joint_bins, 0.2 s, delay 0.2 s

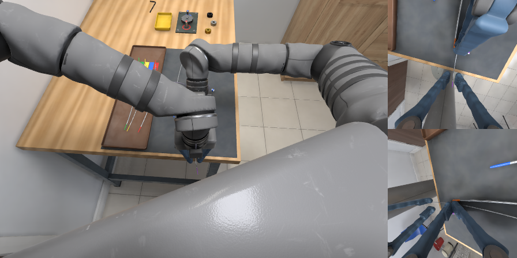R joints 58 42 -80 104 -115 108 -43, 340 -132 16, -54 22 -82, 76 -31 -58, 0. L joints 98 -9 -118 115 -114 70 -95, 268 -99 32, 0 0 -100, -32 -95 0, 13. Camera 80 -23 605, 43 -17 -89, -36 -93 0

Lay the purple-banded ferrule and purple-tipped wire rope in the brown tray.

128 128 128 129 128 128 129 0 128 128 128 128 128 128 128 26
